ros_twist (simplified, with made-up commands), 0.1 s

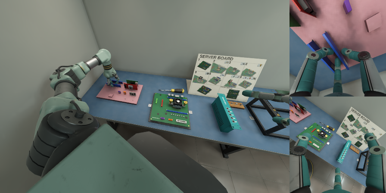R 456 -130 372, 60 54 -60, 60 -79 -11, 142, tips 0 -82 147, 71 41 147, -71 41 147. L 412 637 40, 0 -1 -100, -91 -42 1, 24, tips 0 20 147, 17 -10 147, -17 -10 147. Base. Head 38 48. Camera 87 50 575, 52 41 -75, 61 -79 0

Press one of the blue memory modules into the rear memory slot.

right_twist: {linear: {x: 0.000, y: 0.000, z: 0.000}, angular: {x: 0.00, y: 0.00, z: 0.00}}
right_gripper: {position: 0.142}
right_thumb: {thumb_x: 0.000, thumb_y: 0.000, thumb_z: 0.000}
right_index: {index_x: 0.000, index_y: 0.000, index_z: 0.000}
right_middle: {middle_x: 0.000, middle_y: 0.000, middle_z: 0.000}
left_twist: {linear: {x: 0.000, y: 0.000, z: 0.000}, angular: {x: 0.00, y: 0.00, z: 0.00}}
left_gripper: {position: 0.024}
left_thumb: {thumb_x: 0.000, thumb_y: 0.000, thumb_z: 0.000}
left_index: {index_x: 0.000, index_y: 0.000, index_z: 0.000}
left_middle: {middle_x: 0.000, middle_y: 0.000, middle_z: 0.000}
cmd_vel: {linear: {x: 0.000, y: 0.000}, angular: {z: 0.00}}
head: {pan: 0.00, tilt: 0.00}
